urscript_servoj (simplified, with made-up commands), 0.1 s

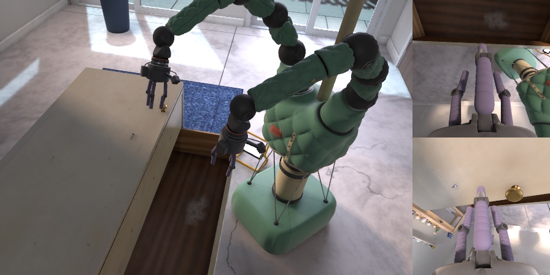R joints 6 25 17 71 2 45 35, 687 -227 944, 37 30 -88, -62 -62 -48, 46. L joints -8 32 10 82 -19 54 3, 611 124 896, 10 -9 -99, -26 -96 7, 62. Torso joints 100. Camera 1100 679 1692, -43 -59 -68, -83 56 5
right: servoj([0.1045, 0.4389, 0.2942, 1.2433, 0.0271, 0.7796, 0.6051])
right: rq_move(140)
left: servoj([-0.1379, 0.5539, 0.1771, 1.4351, -0.3320, 0.9362, 0.0543])
left: rq_move(99)
set_torso([0.100])

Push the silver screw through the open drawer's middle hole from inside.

right: servoj([0.0135, 0.7142, 0.1845, 0.9521, -0.1327, 0.9530, 0.6964])
left: servoj([-0.1382, 0.5519, 0.1773, 1.4368, -0.3310, 0.9366, 0.0538])
